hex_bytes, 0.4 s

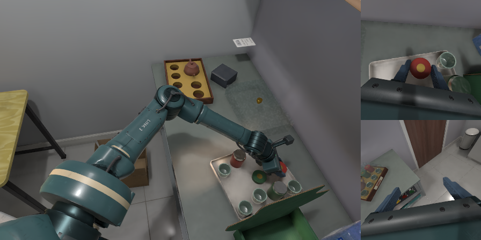R 22 546 -492, 74 63 -23, -30 -1 -95, 110. L 384 774 386, 64 76 -1, -2 0 -100, 51. Base. Camera 1479, 2 79 61, 100 -2 0

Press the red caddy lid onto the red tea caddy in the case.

8008008008008008000007AA6E33EB97780464EA0F800800800
